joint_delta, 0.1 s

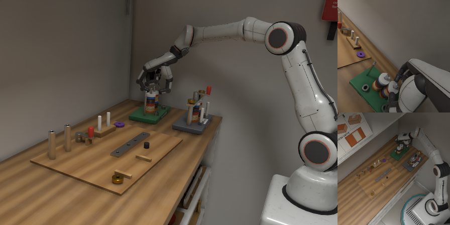R joints 22 27 74 13 65 -74, 735 -162 951, -1 0 -100, 93 37 0, 21, tips 24 37 154, 24 96 156, 9 64 89, -14 61 79, -31 60 72. Torso joints 363. Base. Camera 168 930 1276, 39 -87 -31, -90 -43 9

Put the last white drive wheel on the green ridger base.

R500500500500500500497t500501500i500499500m500499500r500500500l501500500 B500500500
